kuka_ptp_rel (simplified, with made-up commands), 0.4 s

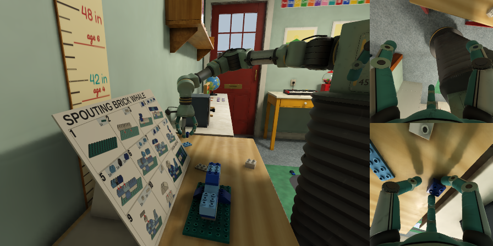R joints 95 79 -122 80 -105 75 -76, 392 -603 22, 0 0 -100, -59 -81 0, 46, tips 0 -31 146, 27 16 147, -27 16 146. L joints 106 31 -71 124 -110 130 -33, 345 114 325, 0 0 -100, 10 -100 0, 142, tips 0 82 147, 71 -41 147, -71 -41 147. Torso joints 321. Base. Camera 806 230 334, -43 -86 -27, -90 44 0

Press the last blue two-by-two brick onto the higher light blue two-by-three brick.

R: GRIP(23.0)
R: SET_thumb({thumb_x 0.0, thumb_y 11.4, thumb_z 0.0})
R: SET_index({index_x -10.6, index_y -5.2, index_z 0.6})
R: SET_middle({middle_x 9.9, middle_y -5.9, middle_z -0.1})
